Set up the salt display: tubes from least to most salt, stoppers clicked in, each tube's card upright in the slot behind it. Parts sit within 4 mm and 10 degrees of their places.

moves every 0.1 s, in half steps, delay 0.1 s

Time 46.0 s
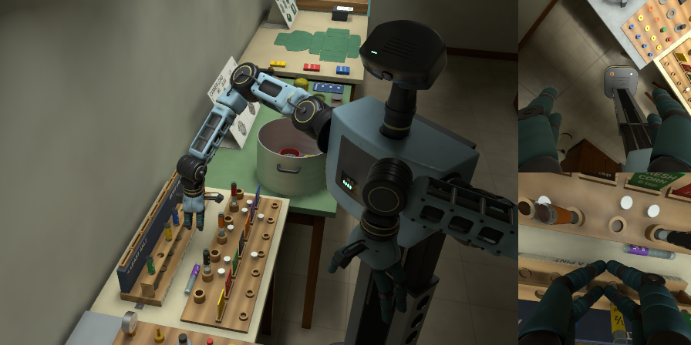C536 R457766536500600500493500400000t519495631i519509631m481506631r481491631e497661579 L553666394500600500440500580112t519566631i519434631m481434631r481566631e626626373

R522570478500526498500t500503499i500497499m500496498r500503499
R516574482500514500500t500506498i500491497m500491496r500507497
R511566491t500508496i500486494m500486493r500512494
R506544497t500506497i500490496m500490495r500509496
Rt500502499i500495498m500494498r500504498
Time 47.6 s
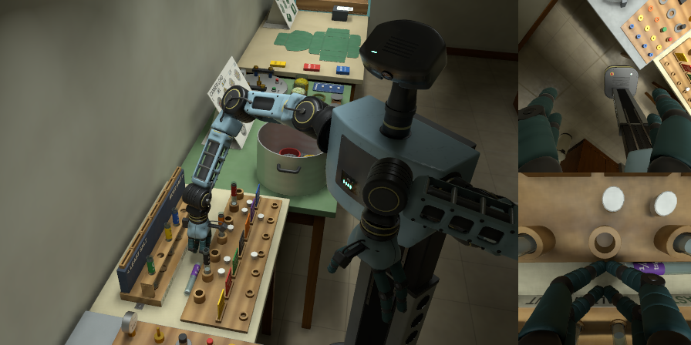C536 R460787532500600500482500402000t519496630i519508630m481505631r481492631e492674571 L553666394500600500440500580112t519566631i519434631m481434631r481566631e626626372

R522502498m500496498
R522498498t500502499
R524498497t500504499i500494498m500494497r500506498
R528498495t501507497i500489495m500489495r500511495
R530498495t501508496i500487494m500487493r500512494
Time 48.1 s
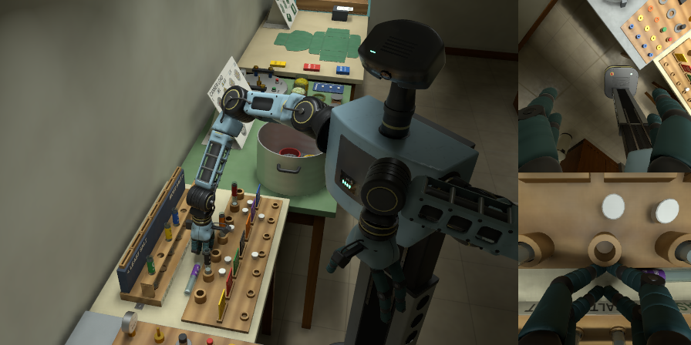C536 R463788532500600500482500402000t518496631i519509630m481505631r481492631e492674571 L553667394500600500440500580112t519566631i519434631m481434631r481566631e626626372

R526494495m500487494
R514484498
R508466499t501506498i500490496r500512495
R504442500m500487494
R504428500
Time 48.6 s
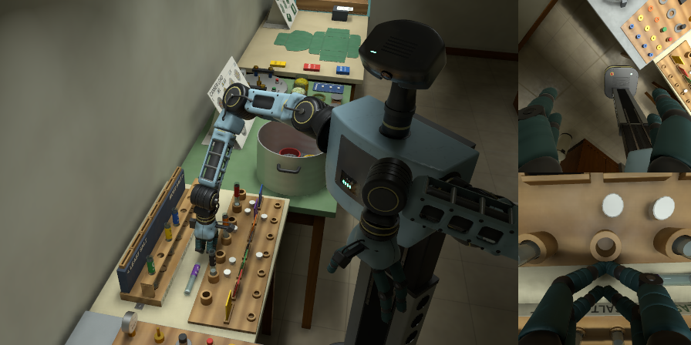C536 R466785531500600500482500402000t519498630i519506630m481504631r481492630e493672573 L553666394500600500440500580112t519566631i519434631m481434631r481566631e626626372

R502426500t500507497i500489495
R502444500r500513494
R500466500
hold
hold
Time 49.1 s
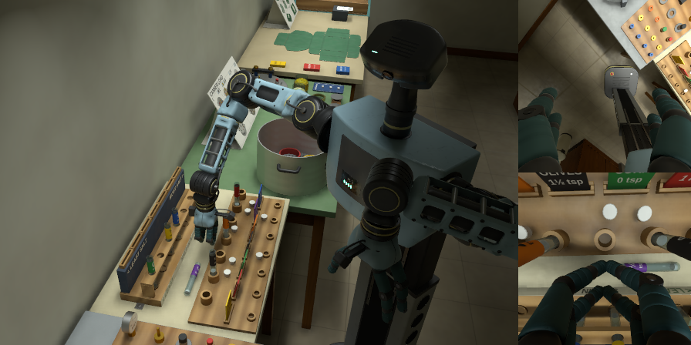C536 R466773531500600500482500402000t519497631i519508631m481504631r481492631e496665577 L554667394500600500440500580112t519566631i519434631m481434631r481566631e626626372

hold
Rt500502499i500496498m500496498r500504498
R502496500t500501499i500497498m500497498
R500480496t500496500i500501499m500502499r500499499
R495464492500498500500t500488500i500508500m500511500r500491500
R493468493502488498500t500483500i500513500m500517500r500486500
